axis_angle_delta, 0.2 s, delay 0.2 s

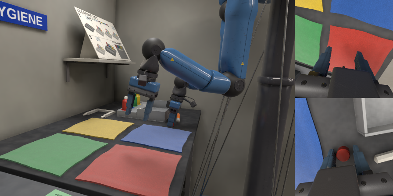R 324 3 16, 18 0 -98, 0 -100 0, 42. L 378 375 143, 21 0 -98, -98 -1 -21, 56. Base. Camera 149 1000 312, 29 -94 -17, -95 -31 4

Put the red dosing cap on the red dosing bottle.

right position: 0.0 0.0 -0.1; gripper: 0.2
left position: 0.0 0.0 0.0
base: 0.0 0.0 0.0
